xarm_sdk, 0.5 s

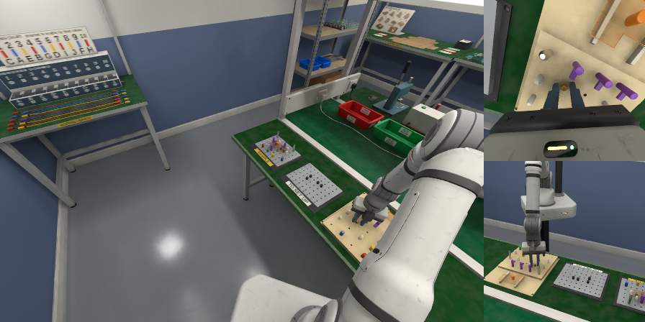R 528 -168 780, -1 0 -100, -19 -98 0, 21. Base. Camera 0 175 1551, 66 22 -72, 31 -95 0
arm.set_servo_cartesian([528.3, -168.2, 780.3, 180.0, 0.4, -10.8])
arm.set_gripper_position(159)
base.move(0.0, 0.0, 0.0)

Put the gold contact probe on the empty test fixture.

arm.set_servo_cartesian([528.2, -167.2, 780.0, 179.9, 0.6, -10.8])
arm.set_gripper_position(0)
base.move(-0.1, 0.0, 0.0)
